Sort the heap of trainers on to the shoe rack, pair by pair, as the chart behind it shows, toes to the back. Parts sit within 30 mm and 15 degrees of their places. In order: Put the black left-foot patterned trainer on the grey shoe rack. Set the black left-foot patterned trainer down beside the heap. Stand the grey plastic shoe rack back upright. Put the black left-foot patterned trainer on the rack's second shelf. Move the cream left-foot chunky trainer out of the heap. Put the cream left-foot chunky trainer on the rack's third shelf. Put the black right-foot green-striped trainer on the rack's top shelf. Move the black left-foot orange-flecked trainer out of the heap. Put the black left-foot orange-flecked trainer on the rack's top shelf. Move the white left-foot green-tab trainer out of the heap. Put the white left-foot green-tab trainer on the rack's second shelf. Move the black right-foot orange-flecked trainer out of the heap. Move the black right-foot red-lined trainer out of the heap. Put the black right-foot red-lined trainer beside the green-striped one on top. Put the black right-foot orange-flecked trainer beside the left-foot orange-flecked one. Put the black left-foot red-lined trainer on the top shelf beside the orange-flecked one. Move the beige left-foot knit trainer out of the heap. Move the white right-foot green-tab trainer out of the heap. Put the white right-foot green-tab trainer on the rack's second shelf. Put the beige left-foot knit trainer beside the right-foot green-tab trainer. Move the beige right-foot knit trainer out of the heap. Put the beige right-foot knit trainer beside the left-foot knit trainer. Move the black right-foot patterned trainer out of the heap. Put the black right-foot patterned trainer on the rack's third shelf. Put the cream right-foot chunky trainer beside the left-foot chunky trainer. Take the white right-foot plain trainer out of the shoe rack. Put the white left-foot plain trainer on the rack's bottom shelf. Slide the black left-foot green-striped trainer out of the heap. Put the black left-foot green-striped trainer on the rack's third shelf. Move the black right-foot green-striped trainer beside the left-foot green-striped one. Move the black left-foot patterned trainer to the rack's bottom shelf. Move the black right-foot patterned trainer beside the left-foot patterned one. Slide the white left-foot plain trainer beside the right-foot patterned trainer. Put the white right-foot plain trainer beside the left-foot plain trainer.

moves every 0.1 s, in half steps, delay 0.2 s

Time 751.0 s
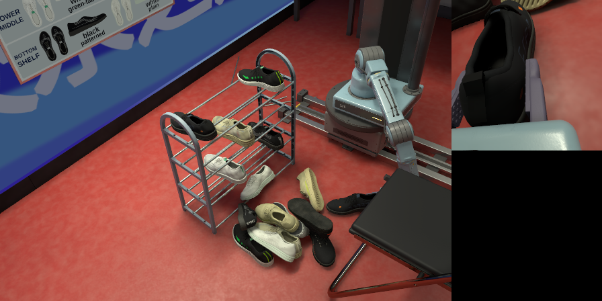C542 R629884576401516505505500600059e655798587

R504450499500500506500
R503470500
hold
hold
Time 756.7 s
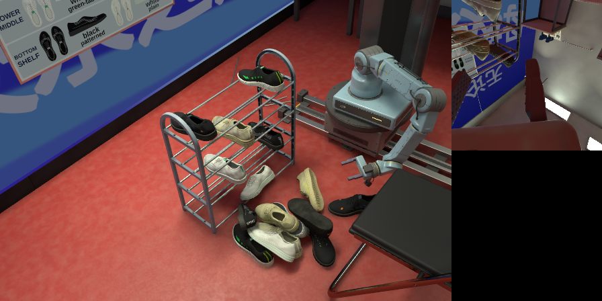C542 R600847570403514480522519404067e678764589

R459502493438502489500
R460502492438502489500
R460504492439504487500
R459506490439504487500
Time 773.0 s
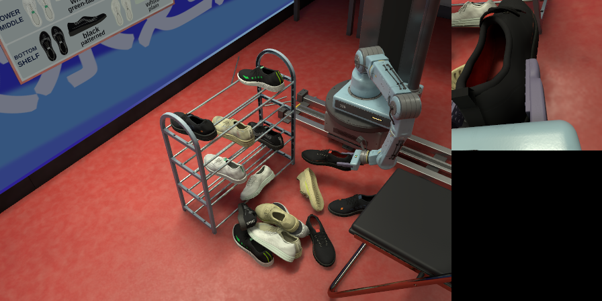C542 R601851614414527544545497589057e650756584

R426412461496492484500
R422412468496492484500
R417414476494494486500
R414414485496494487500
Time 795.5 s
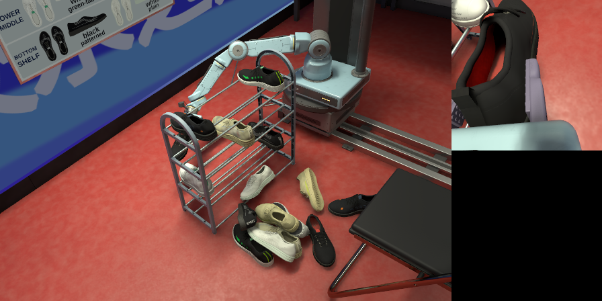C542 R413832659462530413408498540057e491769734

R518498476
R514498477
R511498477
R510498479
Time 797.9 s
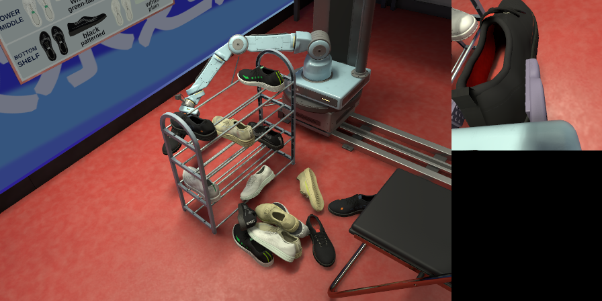C542 R406815664452528417413497549057e492757737

R494380525500526497500e526400531
R511380520503528494500e535388527
R523388517506526492500e545382508
R530386515506526489500
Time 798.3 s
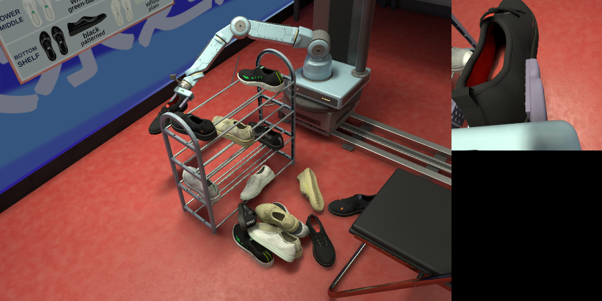C542 R404790669437529428424499566057e497736743

R531388514506526489500
R531386514506528489500
R531382517507530487500e586382436
R533376518507530487500e586400450
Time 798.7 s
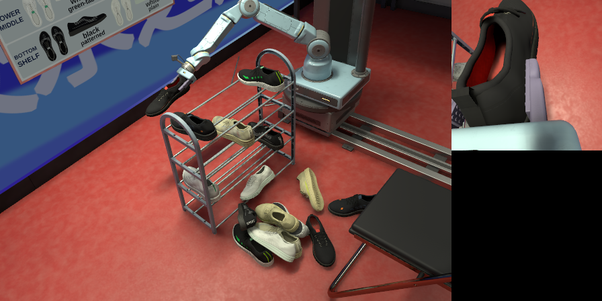C542 R411766673427539443439501579057e511708737

R533376518507530490500e576424477
R531378520507530490500e568440491
R534380517506530489500e561450490
R535380515506530489500
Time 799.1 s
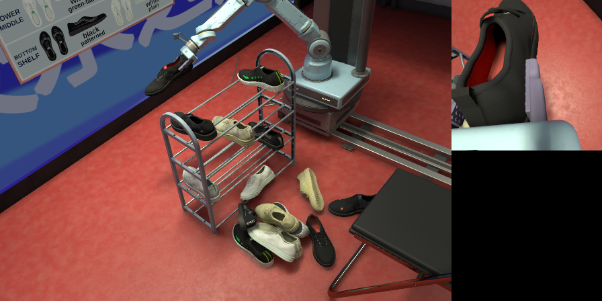C542 R418739677421549464458500591057e528690730

R538380513506532492500
R548392506504534496500
R561408496504538501500
R568434486504540507500
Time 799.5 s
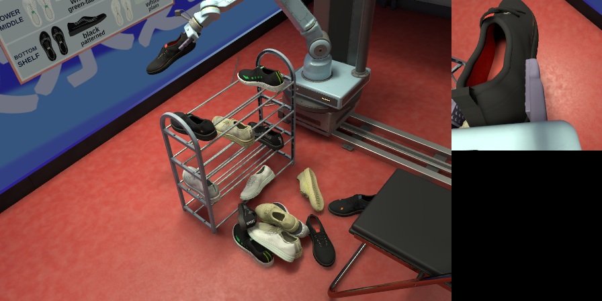C542 R427715679419557485481498598057e541682725

R571460477503538514500
R575476473501538518500
R578484470500536520500
R568490472501532518500
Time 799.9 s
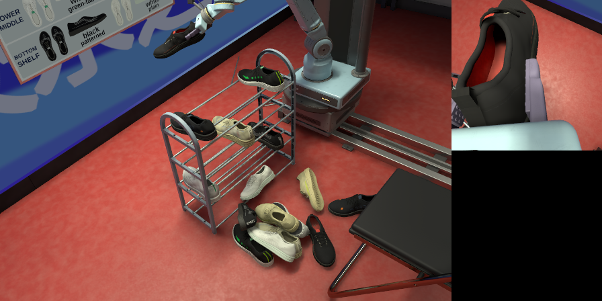C542 R443705675414550511511496599057e555676715

R554492474501526516500
R530496484501514510500
hold
hold
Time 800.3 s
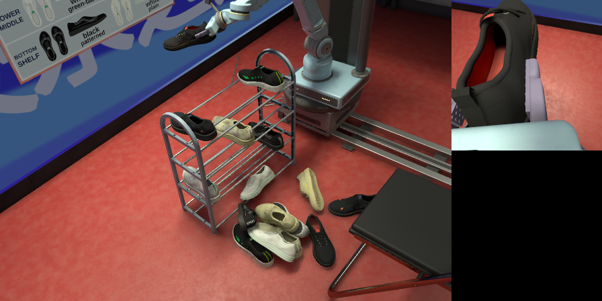C542 R455703670413541528529497596057e561675709

hold
hold
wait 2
R500500497
hold
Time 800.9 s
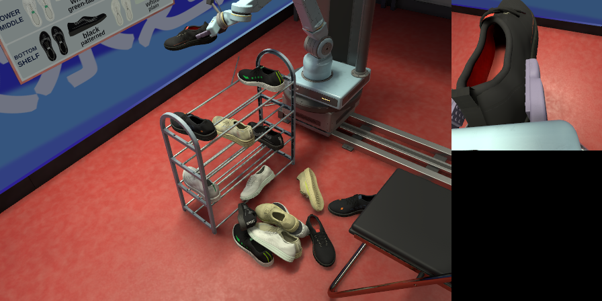C542 R455704670413541528529497596057e561675709

hold
hold
B500503500
B500512500
B500525500
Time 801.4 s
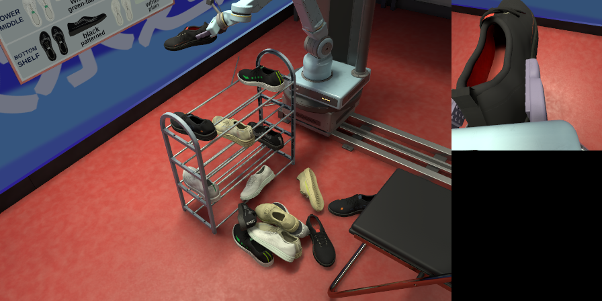C542 R455704670413541528529497596057e561675709

B500537500
B501547500
B501554500
B500560500
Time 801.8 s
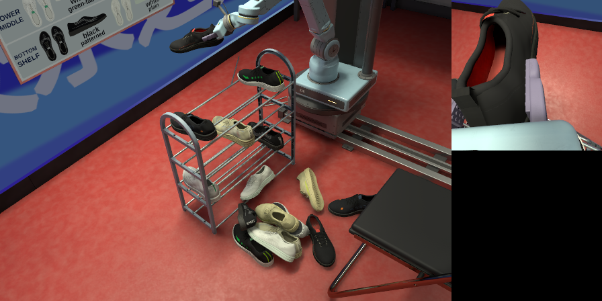C542 R466704660413541528529497596057e572675699

B501562500
B501562500
R500498500501502501500 B501557500
B501551500
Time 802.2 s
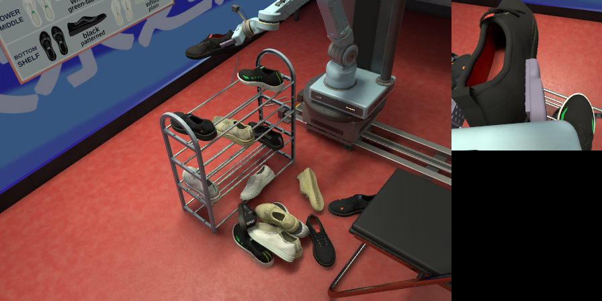C542 R486704642413541528529497596057e591675681

B500543500
R500498503 B500533500
B501520500
B500508500
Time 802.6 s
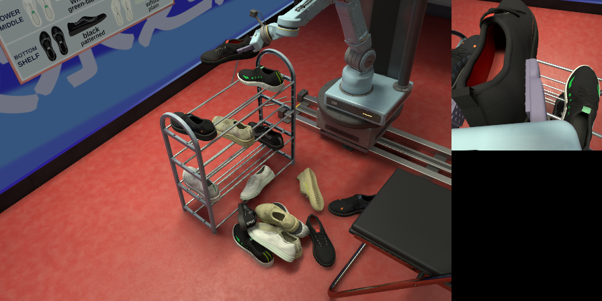C542 R500704630413541529530496595057e606675668

hold
hold
hold
hold
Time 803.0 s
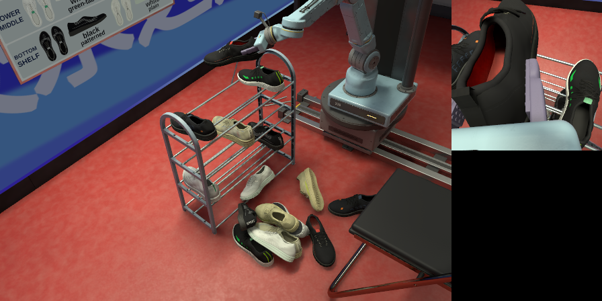C542 R501704629413541529530496595057e607675667

hold
R514518491501508504500
R530538484504520507500
R545562472507530510500
R558578467507538513500
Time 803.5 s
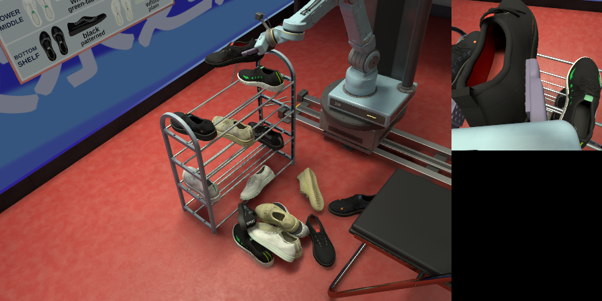C542 R504708627415539535537496593057e607676664

R565588460507542516500
R566584462507542516500
R555570467506534511500
R540550477504524507500
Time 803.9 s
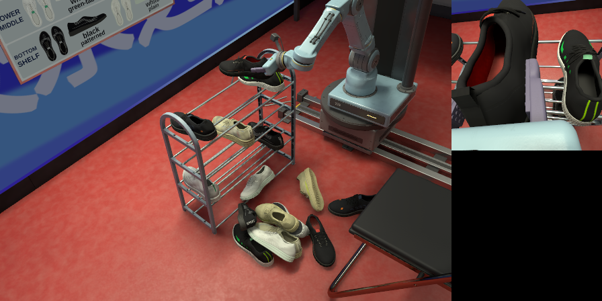C542 R516723620424530558560496580057e605681652

R521528487503514506500
hold
hold
hold
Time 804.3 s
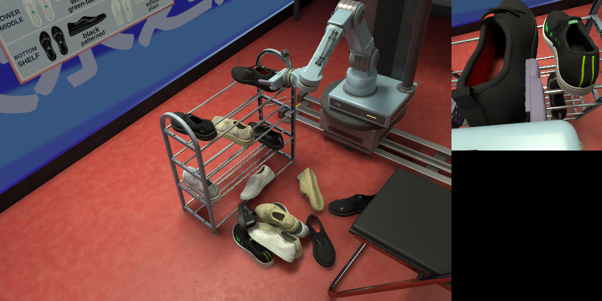C542 R523732616433525570571497570057e604688640

hold
hold
R500498503
hold
R499498501
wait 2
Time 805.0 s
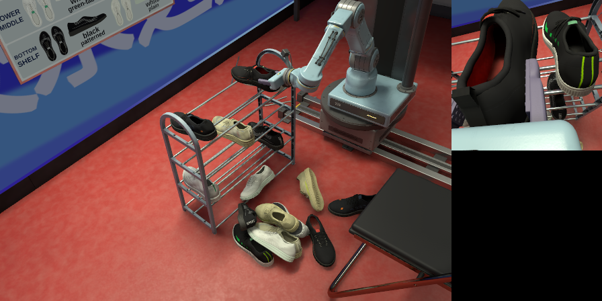C542 R523732616433525570571497570057e604688640

hold
R493512510
R482526521501498499500
R469542531
R465548535
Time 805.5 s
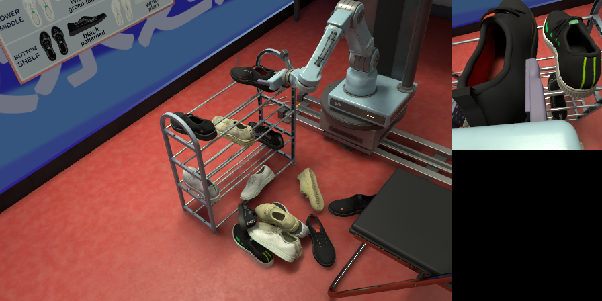C542 R521735619432525569571496570057e602688640

R462554538e463514509
R463550537
R472544528
R483532517499500501500
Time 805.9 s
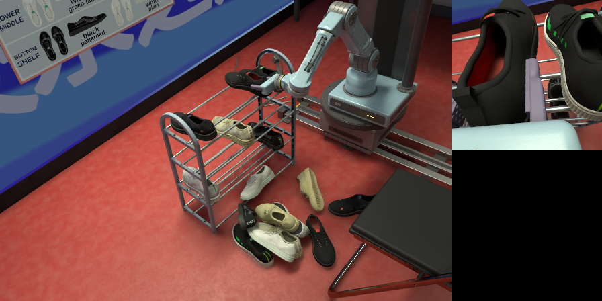C542 R514745625432525569571496571057e597690642

R493528507497500500500
R497526503497500497515
R500516500
hold
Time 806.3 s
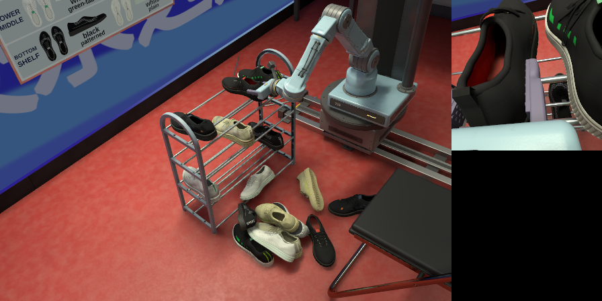C542 R510753629433527569571496571058e592693642

hold
hold
R501500501
R504500504
R504500504
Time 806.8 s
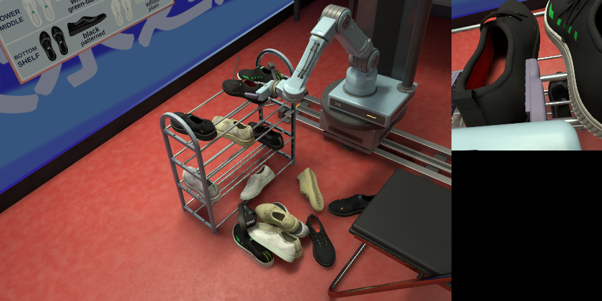C542 R510754629433527569571496571072e592693642

hold
hold
R517492483
R535486465
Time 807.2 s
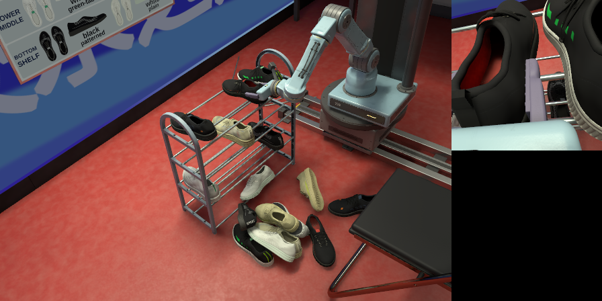C542 R511754630433527569571496571072e592693642

R549480450
R556486446500498500500
R568518449500494500500e524500479
R573554460500492500500e516508476
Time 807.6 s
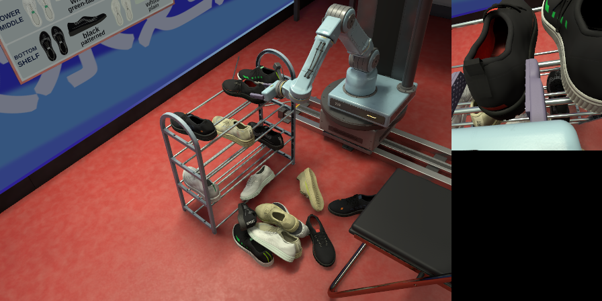C542 R519751622432527568570497571072e598692638

R578578467501488501500e513516470
R578586470500486503500
R581588470500486503500
R583586470500486503500
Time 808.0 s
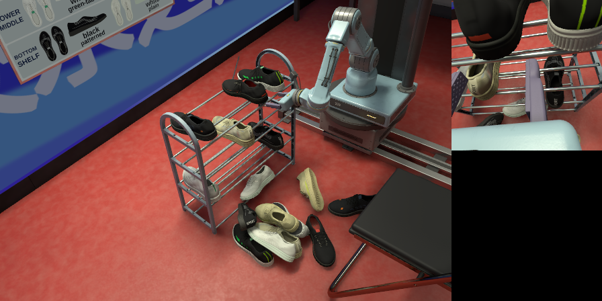C542 R533760614428527564566497575072e601693634

R585584469500484503500
R585582469500484503500
R586582470500484503500e520548443
R586580470500484503500e523554443
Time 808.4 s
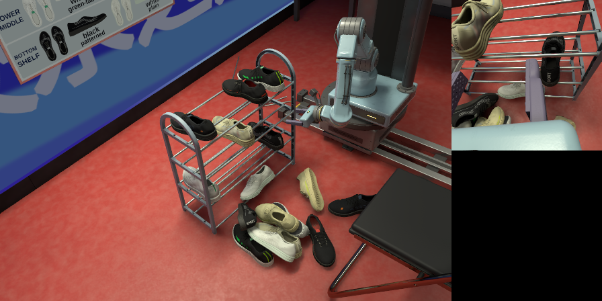C542 R553781606420525554555498583072e606702621

R586580467501484501500e531558441
R588580469501484501500e538564439
R588580469500484503500e545568441
R588580469500484503500e551574443
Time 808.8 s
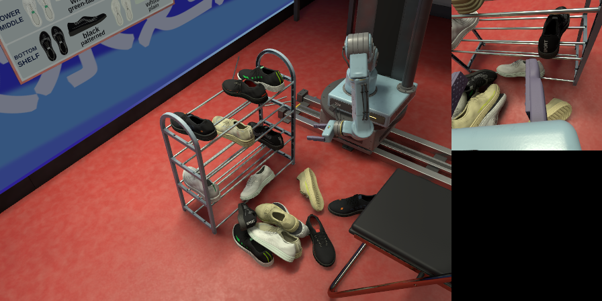C542 R572799599413523544545499589072e612715608

R588580469500484503500e555576448
R588582472500484503500e561582450
R588584472500484503500e565584457
R586584473500486503500e568588463
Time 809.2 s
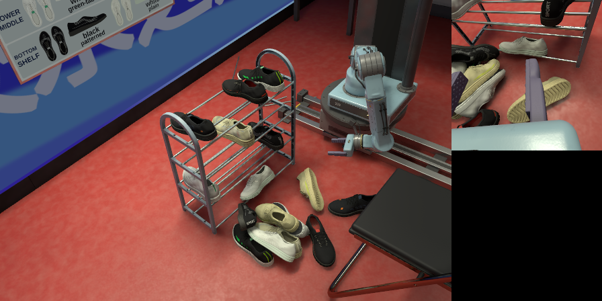C542 R591816592408521533534500594072e624731596

R585586474501486501500e569588470
R583586473501486501500e573588477
R582590474500488503500e575594484
R581590479500488503500e575592493
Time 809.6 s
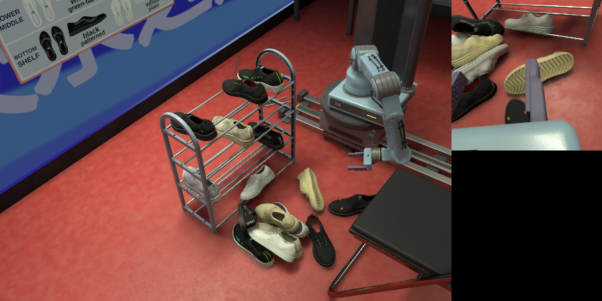C542 R610835586404519523523500597072e640751590

R579592480500488500500e576596500
R578592479500490500500e574596508
R576598480500490503500e568606517
R575598484500490503500e568610525
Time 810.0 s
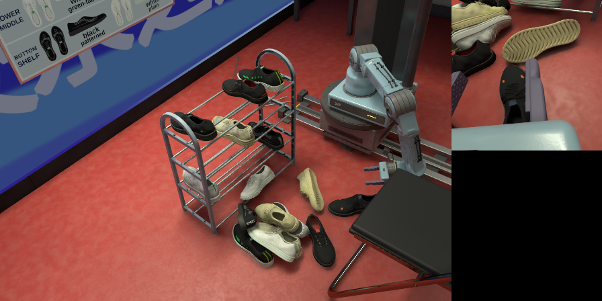C542 R627854581403517515515500599072e656772589

R569596487500490500500
R564594487500492500500
R548578491500494500500
R533558496
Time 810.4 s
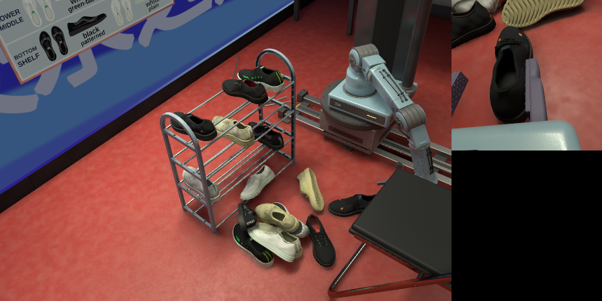C542 R641873578402516509509500600072e668790594

R516530499
hold
hold
hold
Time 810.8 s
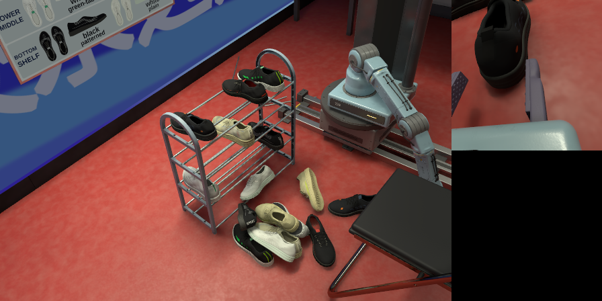C542 R649886577401516506506500600072e675805601

R476504499500498500500
R452508497
R442510499
R446508503
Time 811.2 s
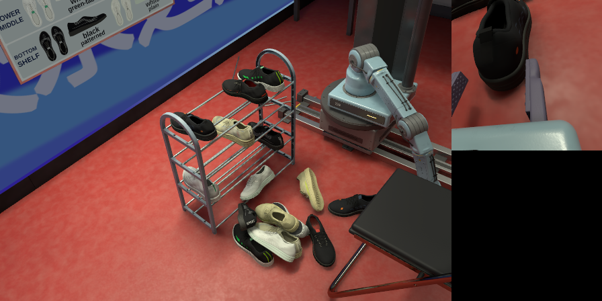C542 R646886577401516505506500600072e674805601

R452506503e462500487
R459506501
R463506503
R467504501500500500493
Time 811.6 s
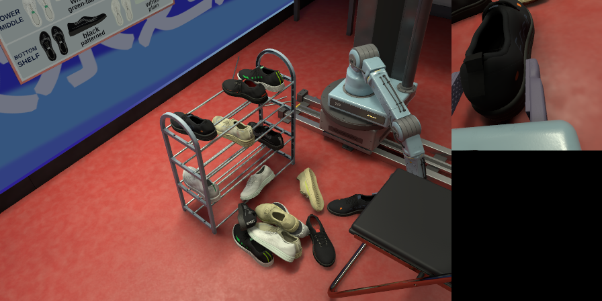C542 R634888577401516506506500600072e664804597

R479502496
R491502492500500500482
R499502493
R499502493500500500490
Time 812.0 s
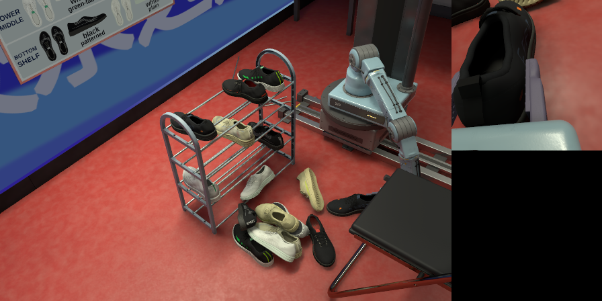C542 R629889577401516505506500600066e661804597

R499502496500500500490
R500498497500498500490
R501482499500498500490
R501462499500500500490
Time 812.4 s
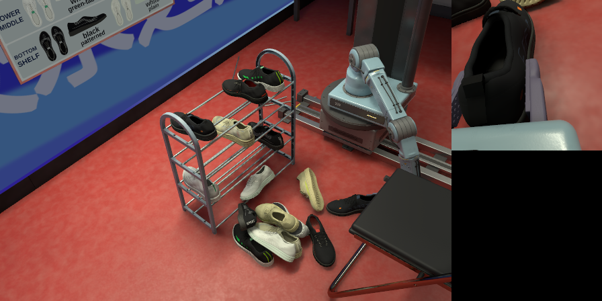C542 R629889576401516506506500600061e662805597

R504444499500500503500
R506434500500500506500e500444483
R506438500499500507500e501448487
R503450500
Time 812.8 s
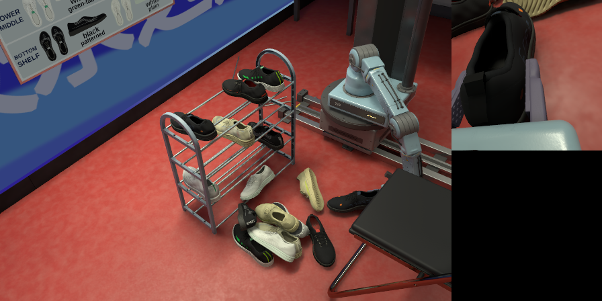C542 R630880576401515505505500600059e662797594

R503470500
hold
hold
R500500500500500503500
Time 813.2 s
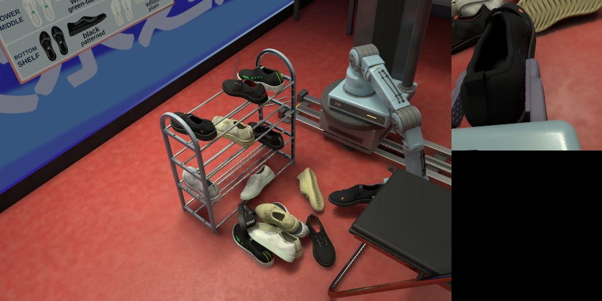C542 R630871576401513505505500600059e662787592

hold
R497496500
R489476497
R477450497499502501500
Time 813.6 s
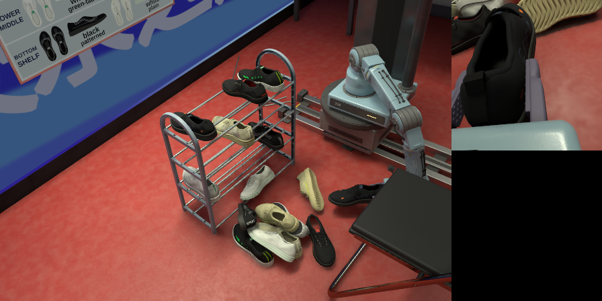C542 R630871576401513505505500600059e662788592

R462422496499504501500
R446402494500504503500
R436390493500504503500
R435390494500506500500e441390497
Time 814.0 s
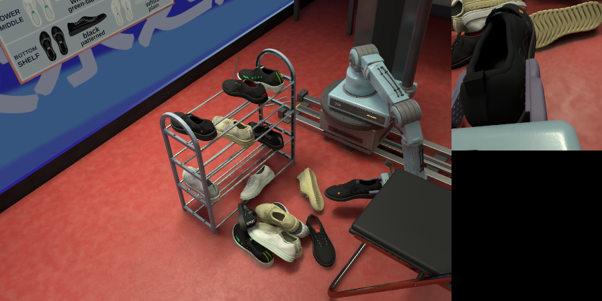C542 R622856575401513507507500600059e656772589

R434388493500506500500e436392504
R434392493499506501500
R432392494499508501500
R429392494499508501500
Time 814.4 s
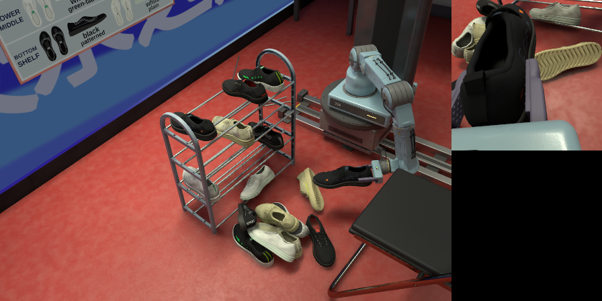C542 R610835574401513510510500599059e646754589

R428392493501508501500e452408531
R428394493501508501500
R426394494499510501500
R426396494499510501500
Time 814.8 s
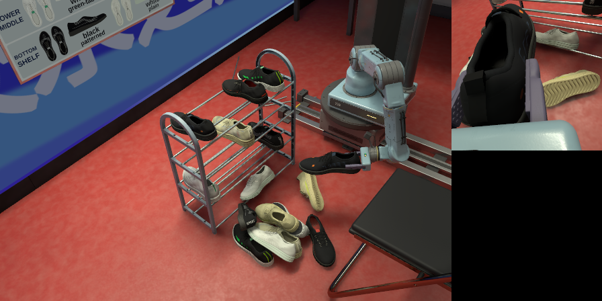C542 R592809572402514517517500599059e634728597

R421398494500510500500
R421400494500510500500e460440543
R418400495499512501500
R417404496499514501500
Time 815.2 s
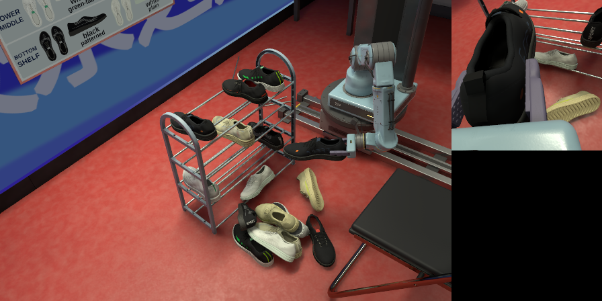C542 R578790572404515523523500597059e629716604

R415408495499514499500
R411408496499514499500
R407410497500514500500
R405416499500516500500
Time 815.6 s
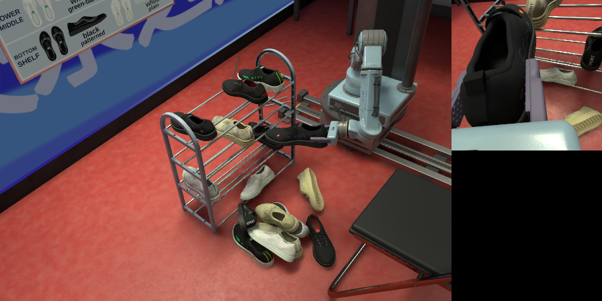C542 R559769571407516533534500594059e621707612

R402422499500516500500e456508507
R398426500500518500500
R393434503500518500500
R397444502500518500500
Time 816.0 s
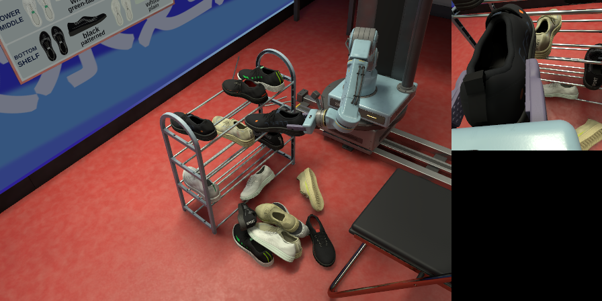C542 R538751571412518545545500589059e613705615

R408460504500516500500
R424476506500512500500
R431482504500510503500
R438490503500510503500
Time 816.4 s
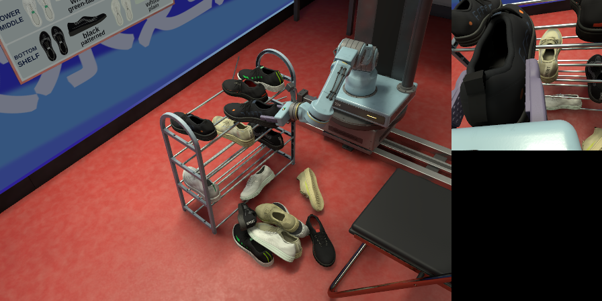C542 R515741572420520557558499582059e599718611

R445500504501508501500
R453504504500506500500
R475504503
hold
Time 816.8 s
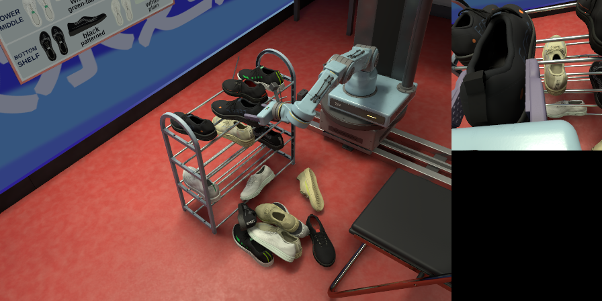C542 R503740573424520562563499578059e589734608

hold
hold
R487500513503498503500
R473504527
